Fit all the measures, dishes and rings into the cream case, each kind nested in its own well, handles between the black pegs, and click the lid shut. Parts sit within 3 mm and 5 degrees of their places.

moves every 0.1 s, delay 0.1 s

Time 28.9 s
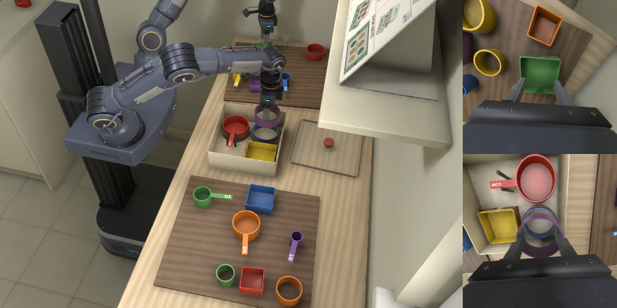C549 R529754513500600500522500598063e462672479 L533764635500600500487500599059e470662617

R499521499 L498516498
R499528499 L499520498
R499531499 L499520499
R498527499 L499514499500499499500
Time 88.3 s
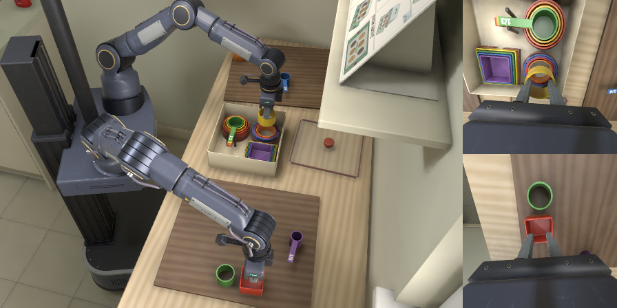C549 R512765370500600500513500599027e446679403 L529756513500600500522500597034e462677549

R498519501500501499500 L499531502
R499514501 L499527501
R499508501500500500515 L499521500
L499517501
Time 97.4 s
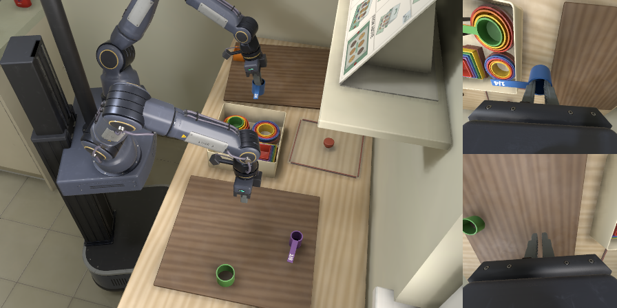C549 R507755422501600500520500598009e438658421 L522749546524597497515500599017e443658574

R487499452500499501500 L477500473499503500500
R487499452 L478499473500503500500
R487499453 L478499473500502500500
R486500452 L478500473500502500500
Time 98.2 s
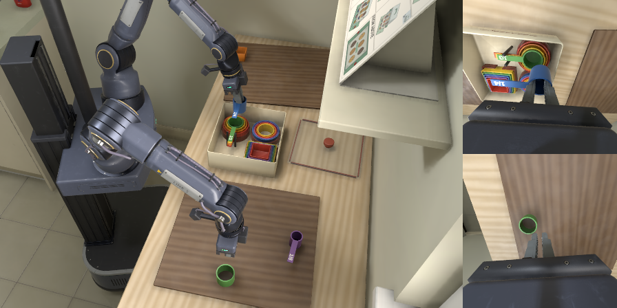C549 R496757380500600501519499598009e433662411 L505750523524597496521499598017e437652565

R495515486 L492503491
R497512494 L494503495
L496502498
R499501501
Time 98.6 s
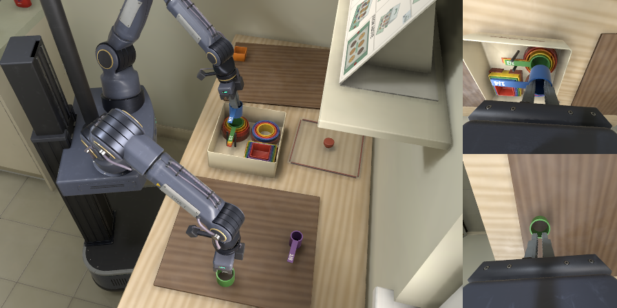C549 R494764374500600500518500598009e434666407 L502752519524597495522500598017e436652563

hold
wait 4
R499498502 L499499502
hold
hold
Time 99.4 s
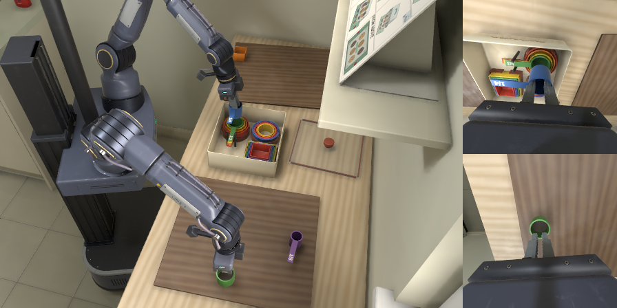C549 R494764374500600500518500598009e434666407 L502752519524597494522500598017e436652563

hold
hold
R499499501
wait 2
R498509501 L500507500500499500500
R496519501 L500514500500498500500
R497523500 L499519500
R498521500 L499520501
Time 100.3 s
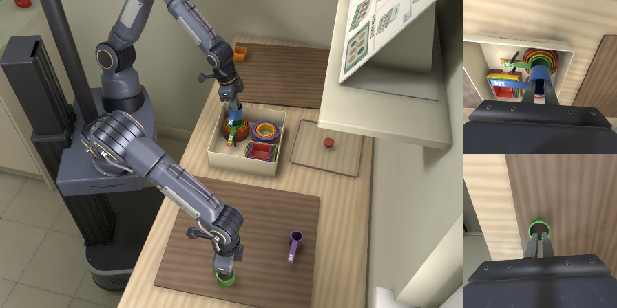C549 R494768374500600500518500598009e435668406 L502755519523597495521500598017e438653562

R498516501 L499521501
R499509501500500499517 L499520501
R499503501 L499518501
R499500501500500500500 L499516501
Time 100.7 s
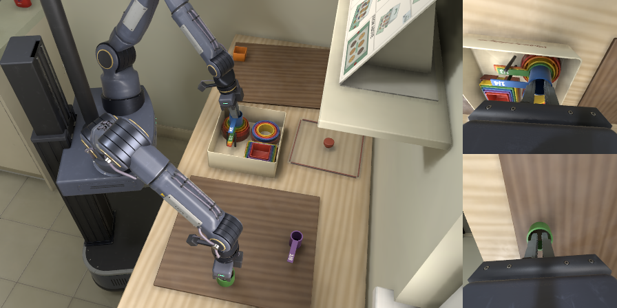C549 R493776374500600500518500598009e437671405 L502764519523597495520500598017e442656558

R499499501 L499514501
L499510501
hold
L499500501
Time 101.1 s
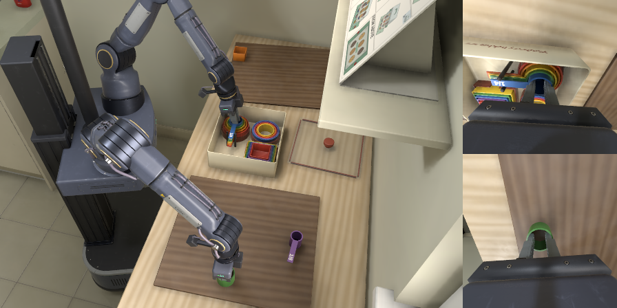C549 R493776374500600500518500598023e437671405 L503771519523597495520500598017e445658556

hold
hold
R499491501e496499499 L499500501500500500491
R499481501
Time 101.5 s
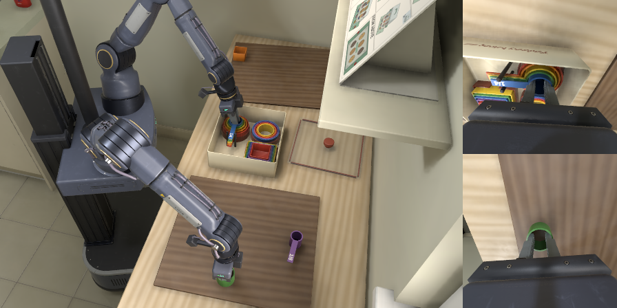C549 R493776374500600500518500598023e437671405 L503771519523597495520500598017e445658556

R499469501
R500459503 L499499501
R502456512500498500500 L499495501
R504459523500495500500 L499489501
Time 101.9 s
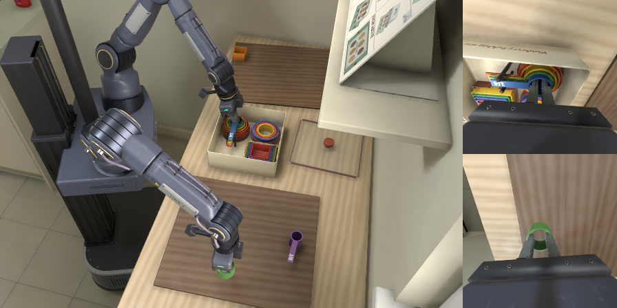C549 R493764375500600500518500598023e433666407 L503771519523597495520500598007e445658556

R508473537500495500500 L499479501
R511489547500495500500 L499470504500500501511
R512496552500495500500 L500468516500500502500
R511498551500495500500 L500474531500499502500
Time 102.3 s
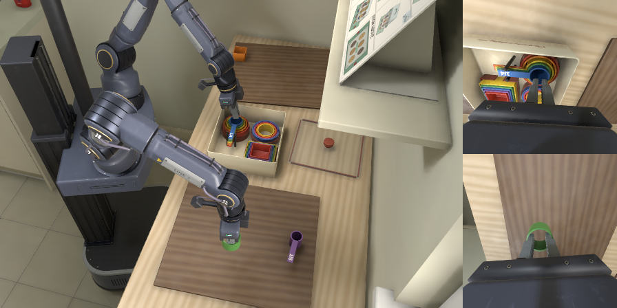C549 R498752392500600500510500600023e431659414 L502761521522597495520500598007e441655560

R512499551500495500500 L501484542500499502500
R512499552500495500500 L501494548501499503500
R512499552500496500500 L501500550501499503500
R512499552501496500500 L501500550501499503500
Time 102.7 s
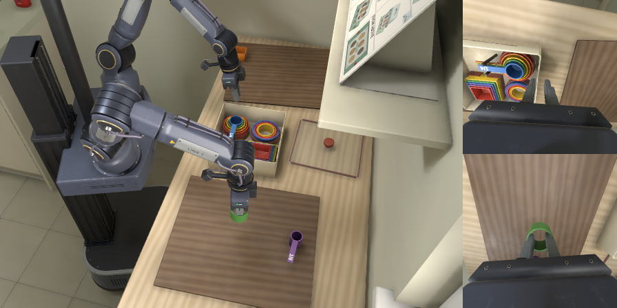C549 R503752412500600499503501600023e433657419 L503755536519598496519500598018e436653571

R511499552501495500500e514504506 L500500551501499503500
R511499551500495500500 L501499549501499503500
R512499551500495500500 L501499550501499503500
R512499552500495500500 L501499550501499503500
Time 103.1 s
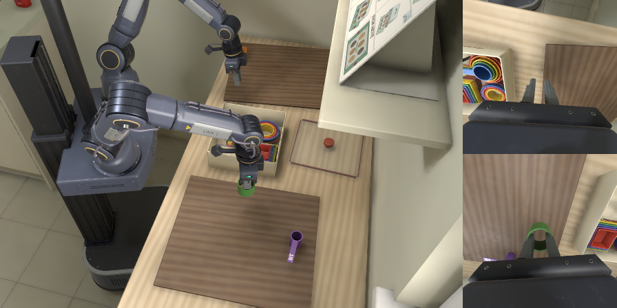C549 R509752434500600500496500600023e439658422 L504755558515599497518500598018e434653581

R512499551500495500500 L501500550
R512499551501495499500 L501500549500499502500
R512499551501495499500 L501499549501499503500
R512499550500495500500 L501499549501499503500
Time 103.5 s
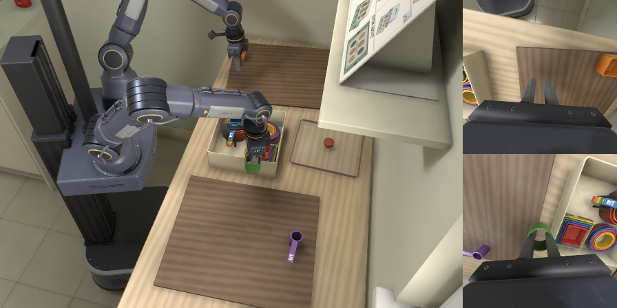C549 R515752460500600500488500599023e449661429 L505755583511599498516500599018e432655588

R512500550500495500500 L501500548501499503500
R512500551500495500500e525513523 L501500549501499503500
R511499551500495500500 L501499549501500503500
R512499550501496499500 L501499549501500502500
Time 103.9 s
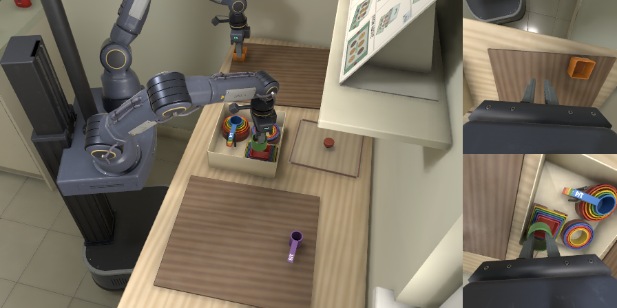C549 R521752482499600499480500598023e459665439 L506755605506600499515500599018e434659595

R512500550501496499500 L500502548501499502500
R511500549500495500500 L500506546500499503500
R510501543500495500500 L501512538500499503500
R508503534500497499500 L500516527501499502500
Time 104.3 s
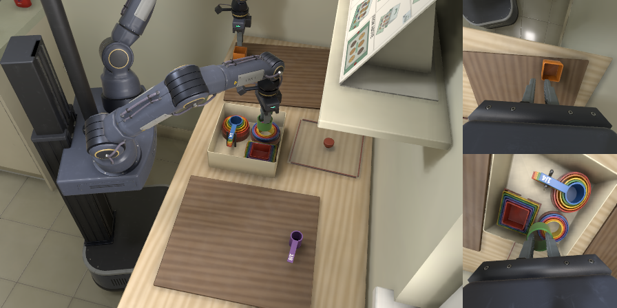C549 R527752504499600500473500596023e468671453 L507758626501600499515501599018e438666601

R505505522501498499500 L499514514
R502505512501498500500 L499511505
R500503504 L499505500
hold
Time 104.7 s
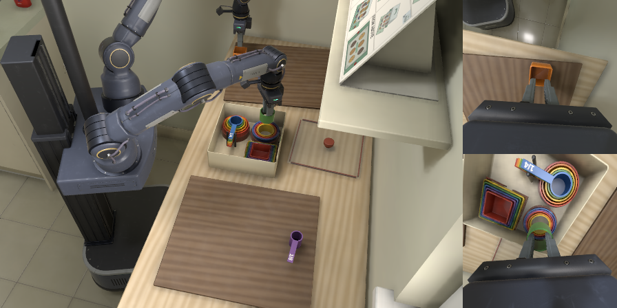C549 R529754513500600500470500596023e472676462 L507763632500600500514500599018e441671605

hold
L500499499
hold
hold
R499499498 L499499498
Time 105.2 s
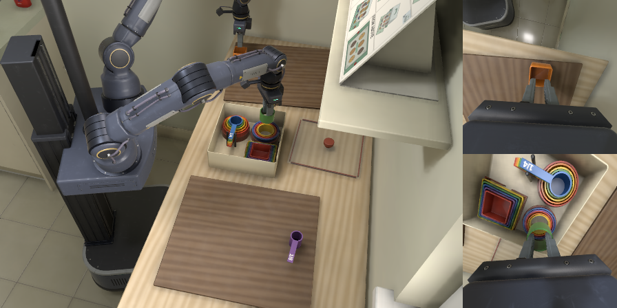C549 R529754514500600500470500595023e473676462 L507764632500600500514500599018e441671605

R499499497 L499499497
hold
hold
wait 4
R499510499 L500507500500503500500
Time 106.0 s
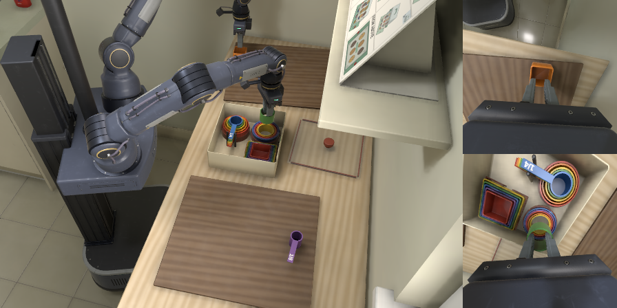C549 R529754513500600500470500595023e472676462 L507764631500600500514500599018e441671604

R499522499 L500516502500505500500
R500530499e509514501 L499521502
R499532500e510515501 L499520500500501500500
R499526500500500499500e508513502 L499514499
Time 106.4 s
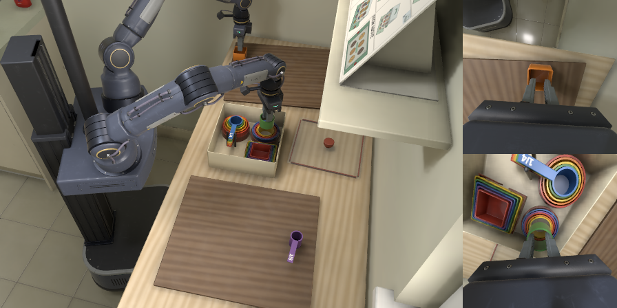C549 R529761513500600500470500595023e475679462 L508769632500600500518500598018e443674606

R499520499 L499507499501500500514
R499518498 L498503499
R499516498
R499513499
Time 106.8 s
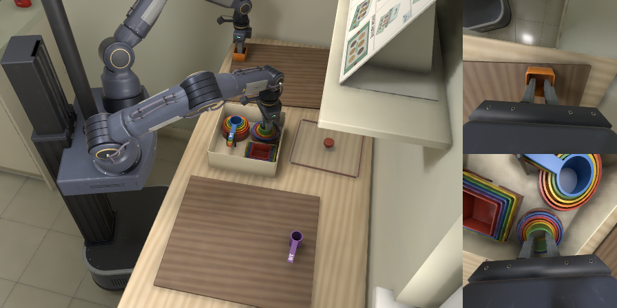C549 R529773513500600500470500596023e477684463 L508775632500600500519500598018e445676606

R499509499
R499504499
hold
hold
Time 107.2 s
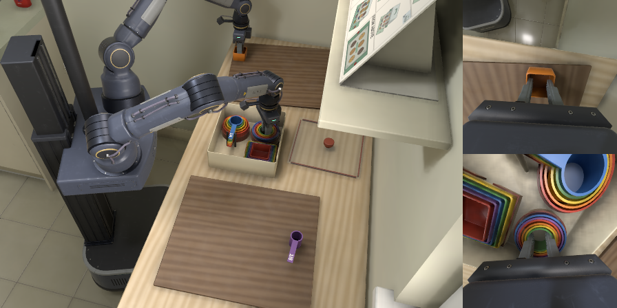C549 R529778513500600500470500596023e478686463 L507775632500600500519500598028e445676606

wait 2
R499500499500500500490 L499491499
L499482499
L500470499
L500460497
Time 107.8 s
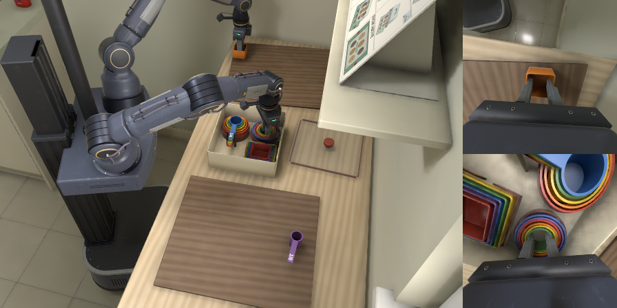C549 R529778513500600500470500596023e478686463 L507770632500600500519500598028e444674606

R499496499 L501456489
R499490499 L501459478
R500478499 L502473465500501500500
R499467499500499500518 L504486454
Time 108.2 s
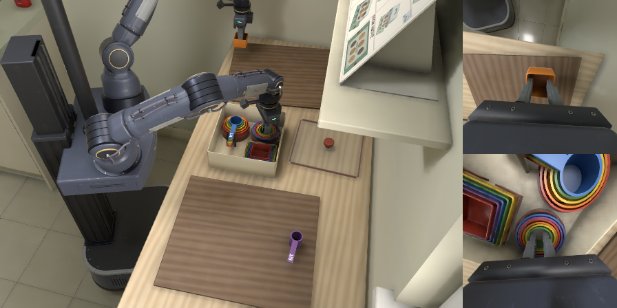C549 R529775513500600500470500596013e478685463 L508753626500600501519499598028e439667602

R500458495500497500500 L505495449
R501456488500494500500 L504499449
R502468472500492500500 L504500448e504496488
R504484457500490500500 L504499448e506497487
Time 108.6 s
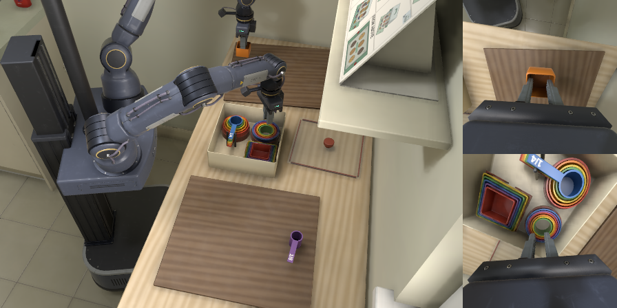C549 R530759511500600500466500594018e473678460 L510751607500600501519499598028e438662594

R505495449500489500500 L505499448499501500500
R505498448500489500500e495500467 L505499448
R505499448500490500500 L504499448
R505500450500490500500 L504499450
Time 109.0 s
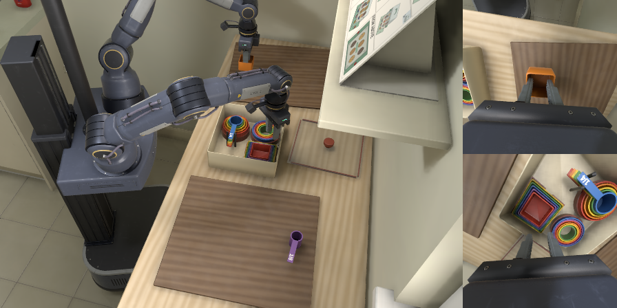C549 R532755488501600500450500586031e470675446 L513751581500600500520500598028e440660588

R505500450500489500500 L504499449
R505499451499490500500 L505500451500501500500
R505499449499490500500 L505499449
R506499449500489500500 L504499450
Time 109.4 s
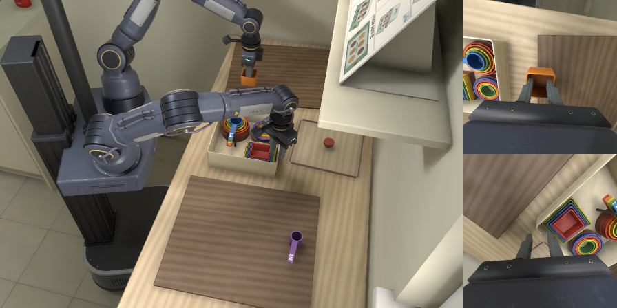C549 R534755469500600500438500579031e466675435 L515751562500600500521500598028e445660579

R505499451500489500500 L504499451
R505499451500490500500 L504500451
R505499451499490500500e498511480 L504499450
R505500450499489500500 L504499449
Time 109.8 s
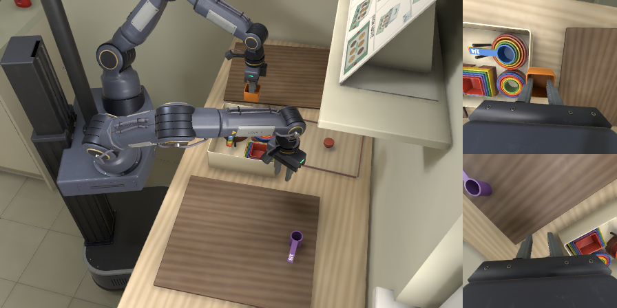C549 R538755443500600501425500566031e463676426 L517751537500600500521500598028e450663568

R505500450500489500500 L504499450500501500500
R505499451500490500500 L505500452
R505498450499490500500 L505500451
R505499450499489500500 L504500450
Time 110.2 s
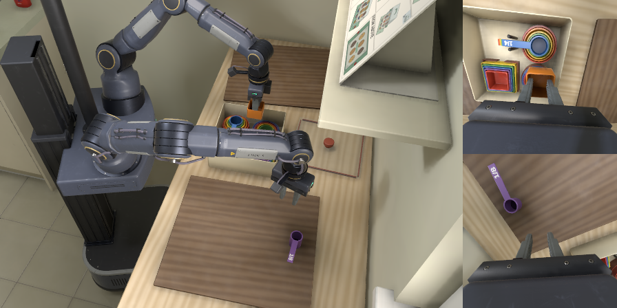C549 R540755421500600501415500553031e463682418 L520751514499600501522500598028e455667555

R505501452500489500500 L504499451
R505503452500490499500 L504500451
R504508460499491499500 L503502458
R502512470499492500500 L502503467
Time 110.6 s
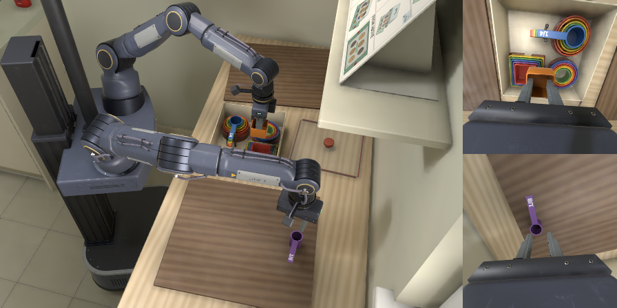C549 R542756402500600501408500540031e465690414 L521751495499600501522500598028e459676539

R501513483499495500500 L501504478499501499500
R500511493499497500500 L500505487
R499505499
L499500500500500500500
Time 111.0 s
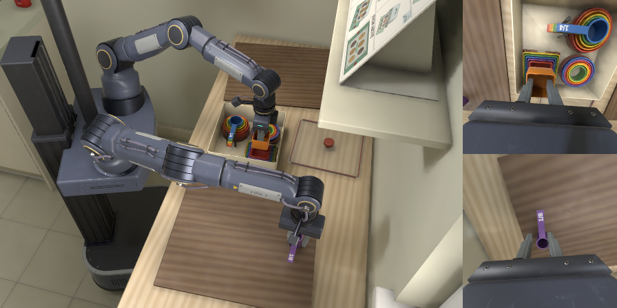C549 R544762393500600500405500532031e467697412 L522753484500600500522500597028e460682531

hold
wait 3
R498499502 L499499502
R498498504 L498499503
L498499503
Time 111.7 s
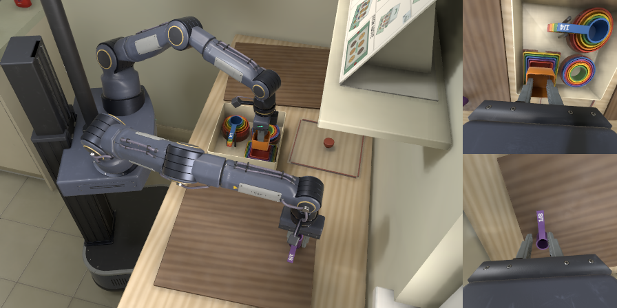C549 R543763392500600500405500532031e467697412 L523754483500600500523500597028e461683531

hold
hold
hold
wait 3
R497506501 L499506501
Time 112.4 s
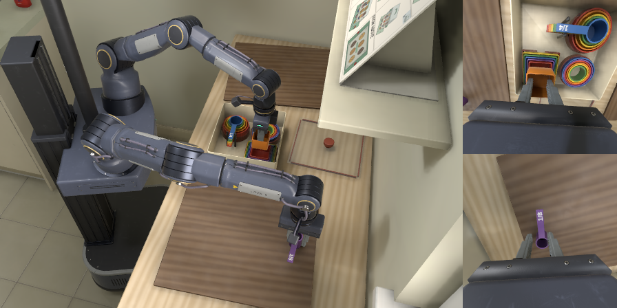C549 R543762393500600500405500532031e467697412 L522754484500600500522500597028e461682531

R495512501 L500513501
R496515500 L500518501
R498513500 L499519501
R498510501 L498518501
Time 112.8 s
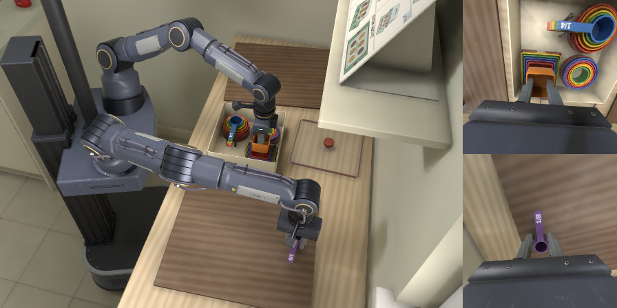C549 R542767393500600500405500532031e466697411 L523759484500600500523500597028e461684531

R498506502500500500479 L498518501
L499517501
L499516501
L499513501
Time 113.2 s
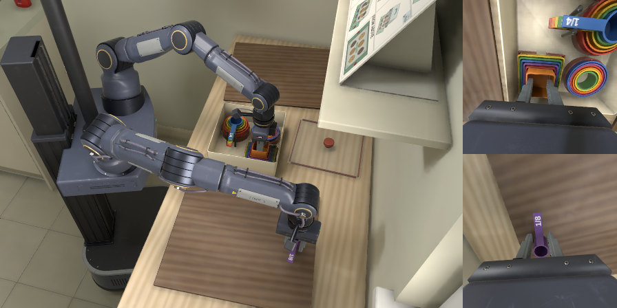C549 R542770393500600500405500532031e467698411 L523767484500600500522500597028e463687530

L498508501
L498504501
hold
R499499501
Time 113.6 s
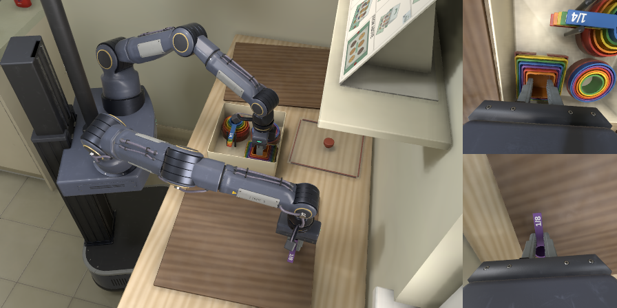C549 R542770393500600500405500532015e467698411 L523771484500600500522500597028e464688530

R499499501500500499494
R499499501500500499504
hold
hold
R498492501 L499500501500500499490
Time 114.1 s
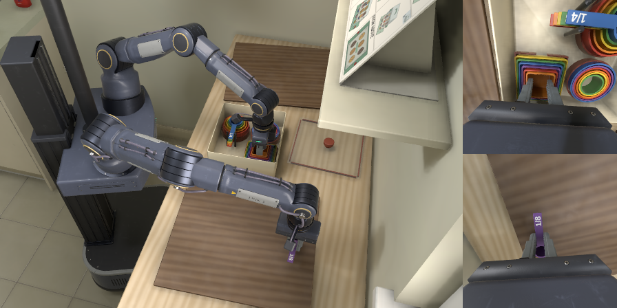C549 R542770393500600500405500532015e466698410 L523771484500600500522500597028e464688530

R498484501
R499471501
R498461502 L499499501
R494455509e496484504 L499495501
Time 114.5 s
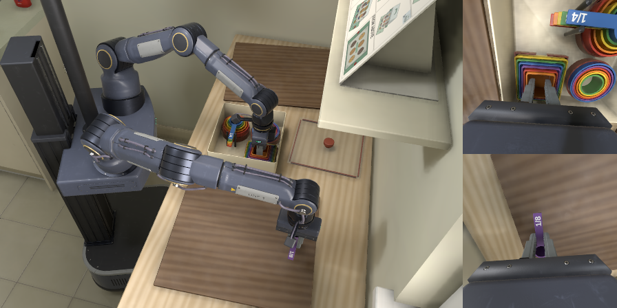C549 R542764393501600500405501532015e466695411 L523772484501600500522499597018e463688530

R489458517 L499490501
R481470529 L499482500
R475485540 L499474500
R472495544 L498469501
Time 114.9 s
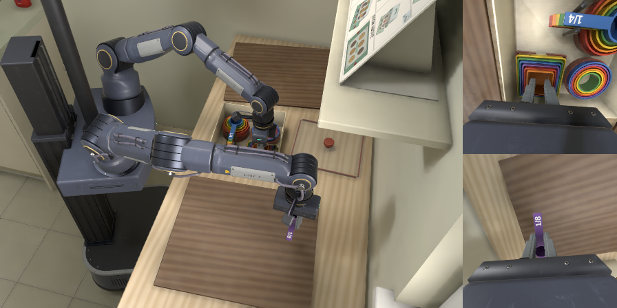C549 R538747400501600500405501532015e460684412 L523768484501600500522500597018e463687530

R471498545 L498469501
R472499544 L499476501
R473499545 L499484501
R473499546e487484506 L499492501
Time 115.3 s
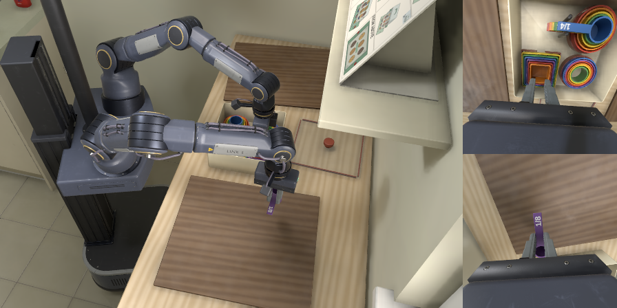C549 R528746417501600499405501532015e449671414 L522756484501600500522500597018e460682531

R472499545
R475499539
R479499533
R486499523
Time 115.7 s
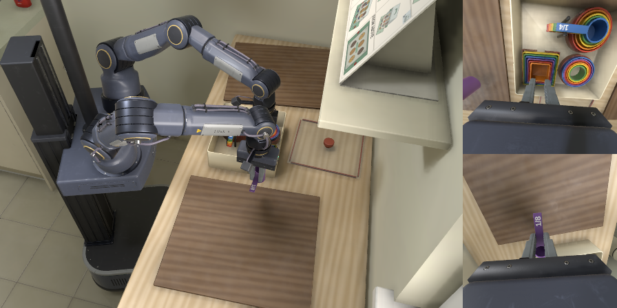C549 R515746438501600500405501532015e443663417 L523753484501600500523500597018e460682531

R491499515
R495499507
hold
hold
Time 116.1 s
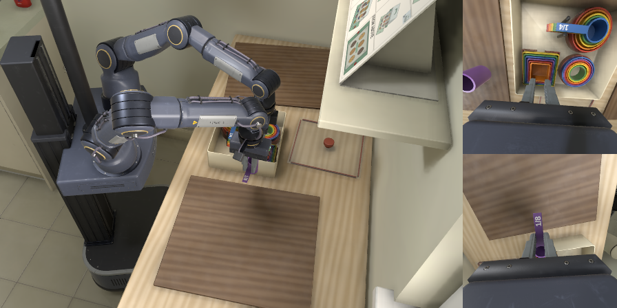C549 R511746445500600500405500532015e441661419 L523754484501600500522500597018e460682531

hold
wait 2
B500500494
B500500483
B500500471
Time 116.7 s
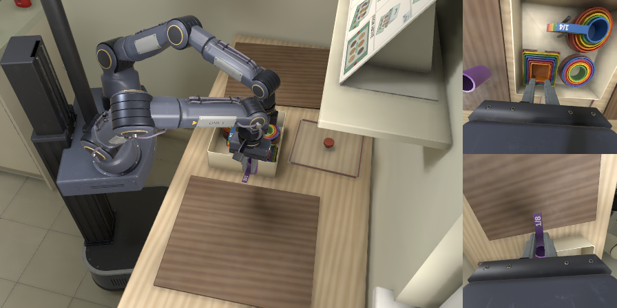C549 R511746445500600500405500532015e441661419 L523754484501600500523500597018e460682530

B500499459
B499499448
B499500440
B500500433
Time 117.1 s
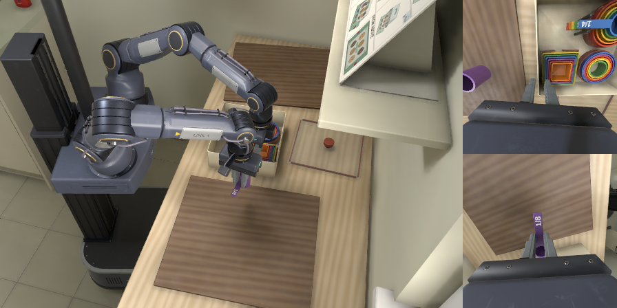C549 R502746429500600500410500544015e429661412 L518754466501600500535500594018e462682521

B500499429
B499499425
B499499424
B500500426
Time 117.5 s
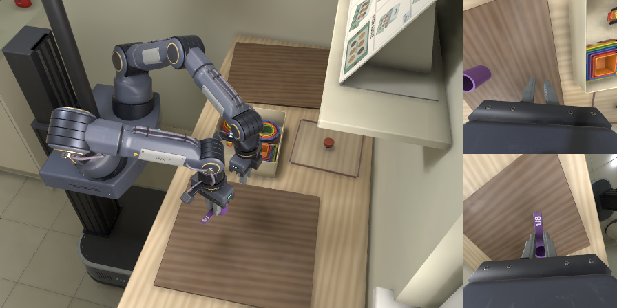C549 R482746405500600500422500562015e407661404 L506754438501600500554500584018e463682503

B500500430
B499499435
B499499442
B500500450
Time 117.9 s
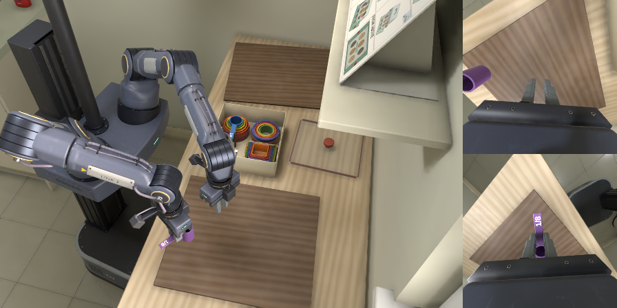C549 R457746387500600500437500577015e384661402 L488754413501600500571500571018e460682486

B500500462
B500500472
B500500484
hold
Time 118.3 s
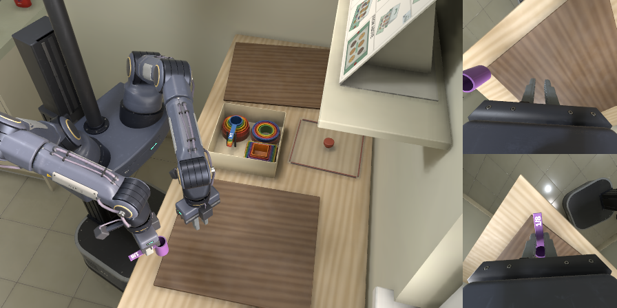C549 R442746379500600500446500584015e371661402 L476754402501600500579499562018e456682477

hold
hold
hold
R502499507500499500500 L501499509500498500500
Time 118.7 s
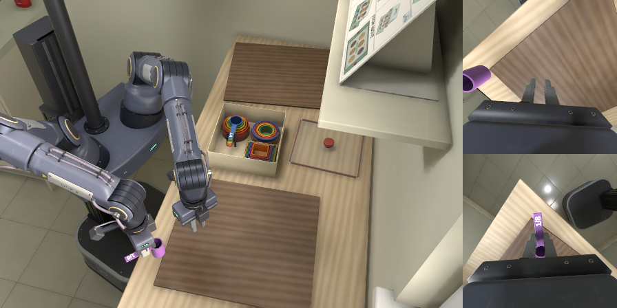C549 R440746378500600500448500585015e370661402 L474754400501600500580500560018e456682476

R505499513500498500500 L504499518500497500500
R508499521500497500500 L508498530500494500500
R510499526500496500500 L510498540500492500500
R513499530500495500500 L511498546499491500500
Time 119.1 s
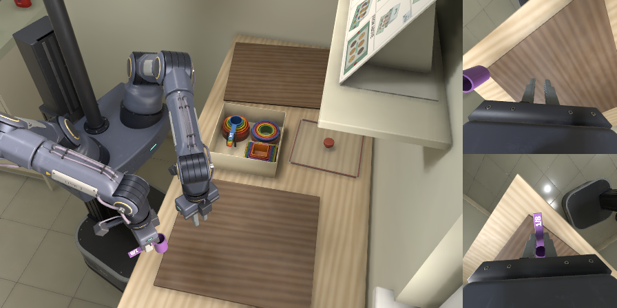C549 R442746383500600500445500584015e371661403 L476753407501600500576499565018e458676482

R514499534500494500500 L512498550500490500500
R515500536500494500500 L513499551500490500500
R515500536500494500500 L512499550500490500500
R515500537500494500500 L512498551500490501500
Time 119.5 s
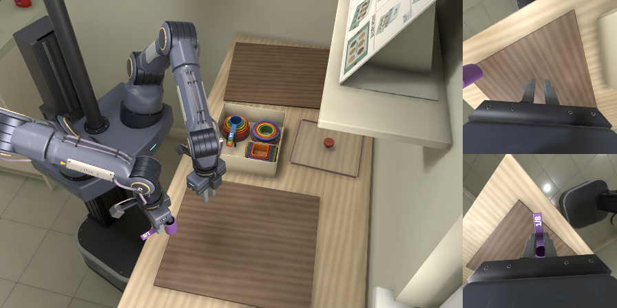C549 R449747396500600500439500579015e375660404 L481753428501600499566500575018e461663497

R515499537500494499500 L512498551501490501500
R516499537500494499500 L513498550501490500500
R516500536500494500500e520505500 L512498549500490500500
R516500537500494500500e522506500 L512499551500490500500
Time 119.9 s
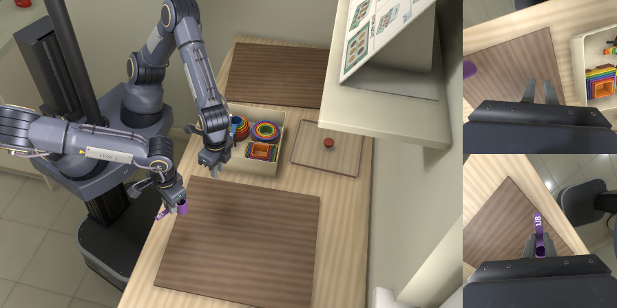C549 R455747410501600500432501574015e382660406 L486753447500600500556500583018e462655513

R515500537500494500500 L513499551500490500500
R515500537500494500500 L512498550501490500500
R515500537500493500500 L512498551501489500500
R516500537501493500500 L512498551500489500500
